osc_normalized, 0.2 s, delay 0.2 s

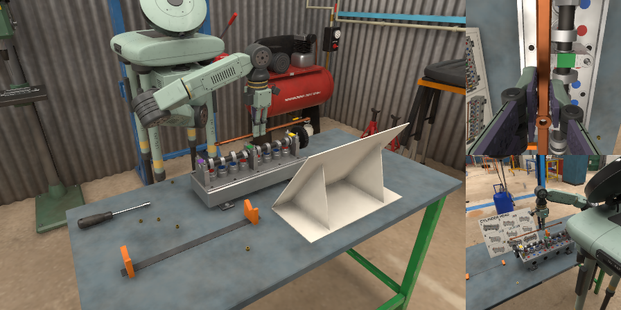R 567 95 228, 0 0 -100, -100 1 0, 11. Base. Camera 1372 -467 652, -77 44 -47, 51 86 -3

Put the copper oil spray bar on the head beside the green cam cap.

[-0.007, -0.067, -0.100, 0.000, 0.000, 0.000, 0.89, 0.000, 0.000, 0.000]
